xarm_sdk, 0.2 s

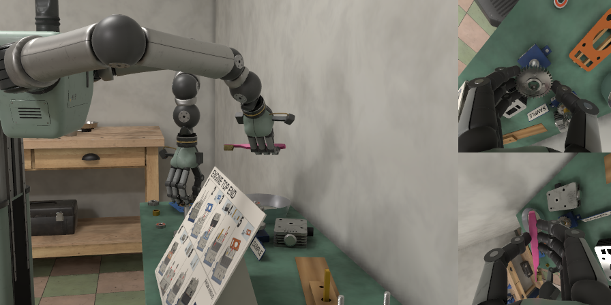R 664 -55 299, 30 66 -69, -19 -67 -72, 7, tips 0 -14 144, 23 11 145, 0 11 145, -23 11 146. L 435 13 136, 1 -1 -100, 55 84 0, 57, tips 0 36 145, 23 -31 146, 0 -38 147, -23 -29 146. Base. Camera 581 -1436 512, -2 99 -17, 100 2 1
right.set_servo_cartesian([663.9, -54.8, 299.4, -133.8, -4.1, -20.3])
right.set_gripper_position(46)
right.move_thumb(0.0, -13.7, 144.0)
right.move_index(23.0, 10.8, 145.2)
right.move_middle(0.0, 10.8, 145.4)
right.move_ring(-23.0, 10.7, 146.1)
left.set_servo_cartesian([435.2, 12.7, 135.5, 179.9, 0.6, 146.7])
left.set_gripper_position(382)
left.move_thumb(0.0, 36.1, 144.7)
left.move_index(23.0, -31.3, 145.8)
left.move_middle(0.0, -38.3, 146.7)
left.move_ring(-23.0, -28.7, 146.0)
base.move(0.0, 0.0, 0.0)

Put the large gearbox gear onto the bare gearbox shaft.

right.set_servo_cartesian([663.7, -54.9, 299.5, -133.8, -4.0, -20.3])
right.set_gripper_position(0)
right.move_thumb(0.0, 20.2, 123.0)
right.move_index(23.0, -11.7, 133.7)
right.move_middle(0.0, -10.2, 134.3)
right.move_ring(-23.0, -7.4, 137.2)
left.set_servo_cartesian([435.5, 12.5, 130.8, 180.0, 0.6, 146.7])
left.set_gripper_position(282)
left.move_thumb(0.0, 16.5, 140.5)
left.move_index(23.0, -23.1, 144.4)
left.move_middle(0.0, -19.6, 143.6)
left.move_ring(-23.0, -24.5, 145.3)
base.move(0.0, 0.1, 0.0)
